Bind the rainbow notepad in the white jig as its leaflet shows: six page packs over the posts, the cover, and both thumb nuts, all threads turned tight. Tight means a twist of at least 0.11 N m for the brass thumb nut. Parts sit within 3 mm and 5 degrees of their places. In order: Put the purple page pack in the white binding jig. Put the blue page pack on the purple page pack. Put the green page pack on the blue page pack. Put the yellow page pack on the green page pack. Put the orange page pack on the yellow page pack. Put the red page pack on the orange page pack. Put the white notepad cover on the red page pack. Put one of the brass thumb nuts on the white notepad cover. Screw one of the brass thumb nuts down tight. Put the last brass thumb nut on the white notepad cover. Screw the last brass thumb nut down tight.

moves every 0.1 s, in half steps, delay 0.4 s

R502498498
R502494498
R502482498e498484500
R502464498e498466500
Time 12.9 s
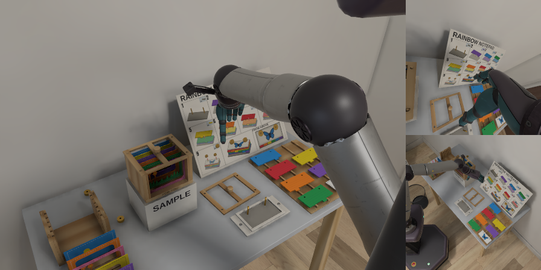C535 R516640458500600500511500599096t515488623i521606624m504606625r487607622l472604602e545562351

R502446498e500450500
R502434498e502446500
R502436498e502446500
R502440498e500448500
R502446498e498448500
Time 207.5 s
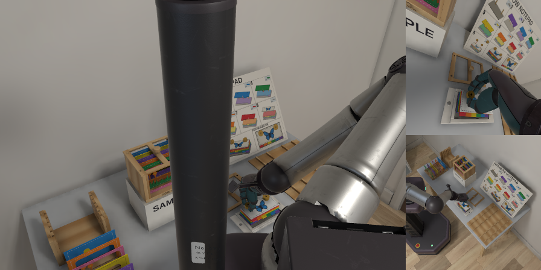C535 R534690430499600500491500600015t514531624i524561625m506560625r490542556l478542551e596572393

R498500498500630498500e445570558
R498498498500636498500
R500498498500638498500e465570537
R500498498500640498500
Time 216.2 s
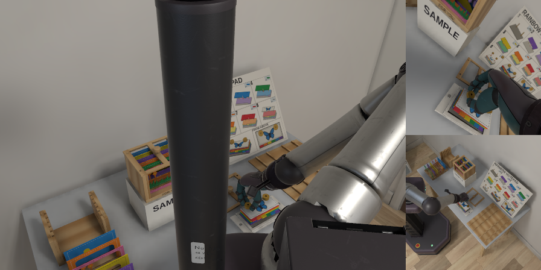C535 R534691430499600500446500584015t515531624i524561625m506560625r490541557l479540552e600568386

R500498498500596498500
R498500498500602498500e451552559
R498500498500612498500
R498500498500620498500
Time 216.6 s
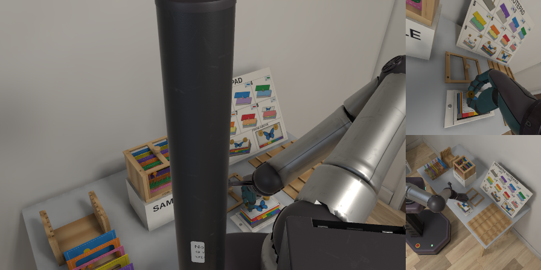C535 R534690430499600500507500600015t515531624i523561625m506561625r490543556l478541551e593574396

R500498498500626498500e456564546
R500498498500630500500
R500498498500632500500
R498498498500632500500e484558520
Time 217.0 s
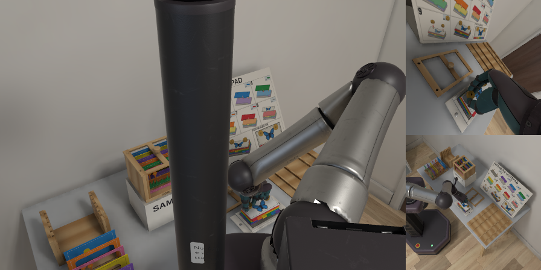C535 R534691430500600500564500577015t515531624i523561625m506560625r490543556l478541551e585583406

R498500498498630500500e480536517
R498500498498630500500
R500498500500632500500
R500498500500628500500
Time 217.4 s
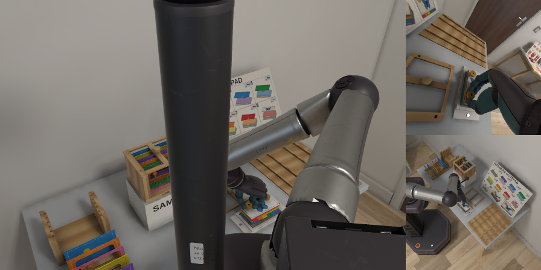C535 R535690430500600501598500521015t514531624i523561625m506560625r490543556l478541551e581591410

R500498500500614502500
R500498500500594502500
R500498500500560502500
hold
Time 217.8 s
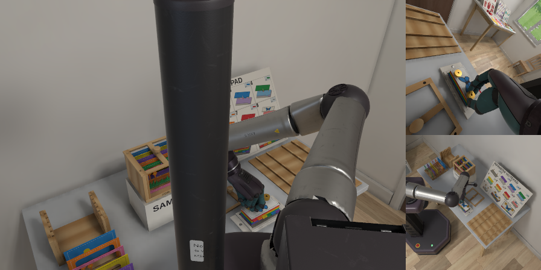C535 R534691430501600500584500446015t514531624i523561625m506560625r490543556l478541551e580597412

hold
hold
hold
Rt501505499i500498499m500498499
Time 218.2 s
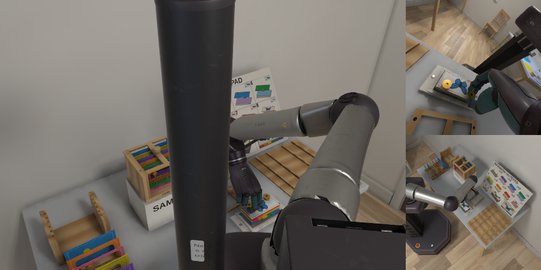C535 R534690430501600500538500408015t514531624i523561625m506560625r490543556l478541551e585601409

Rt500499500i500499500m500499500
Rt500498500i500502500m500502500
Rt500496500i500504500m500504500
Rt500496500i500505500m500505500
Ri500505500m500505500r500500501l500500501
R500500498t501499500m500504500r500500503l500500503
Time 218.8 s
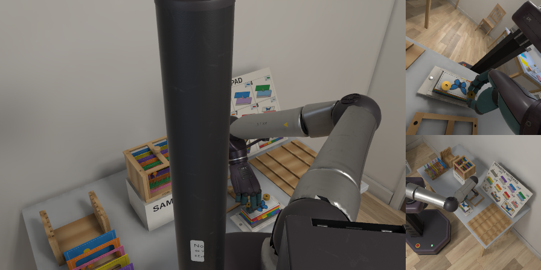C535 R534690430500600500537500407017t514529624i524561625m506561625r490543556l478541551e585601409

Rt501499500i500502500r500499503l500499503
R500496498500492500500r500498506l501498505
R500486498500476500500i500501500r500499504l500499503
R502482498500452500500r499500504l500500503
